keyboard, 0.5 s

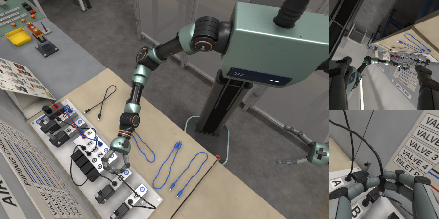R -199 766 149, -24 14 -96, -82 -56 12, 5, tips 0 -17 130, 12 6 132, -12 6 132. L 523 720 258, -83 35 43, -31 36 -88, 126, tips 0 75 145, 12 -74 147, -12 -74 147. Base. Camera 1780, 2 86 51, 100 -2 0

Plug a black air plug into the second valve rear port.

R> a63 f26 w29 k16 e27 l10 x5 thumb 0 3 -2 index 0 -3 -2 middle 0 -3 -2
